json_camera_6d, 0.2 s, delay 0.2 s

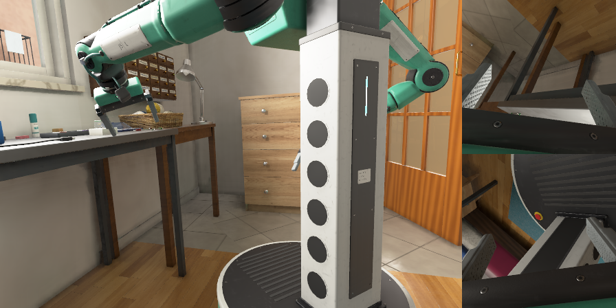R 282 85 965, -48 81 -33, 78 56 27, 110. L -270 -84 724, 10 68 72, -92 34 -20, 110. Camera 806, -5 -99 -15
{"right": {"position": [0.282, 0.085, 0.965], "rotation": [-0.403, 0.131, 0.906, 0.781, 0.565, 0.266], "gripper": 0.110}, "left": {"position": [-0.270, -0.084, 0.724], "rotation": [0.383, 0.646, -0.660, -0.918, 0.344, -0.197], "gripper": 0.110}}

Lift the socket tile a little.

{"right": {"position": [0.204, 0.028, 1.000], "rotation": [-0.617, -0.114, 0.779, 0.601, 0.571, 0.560], "gripper": 0.110}, "left": {"position": [-0.286, -0.138, 0.763], "rotation": [0.287, 0.775, -0.563, -0.954, 0.286, -0.093], "gripper": 0.110}}
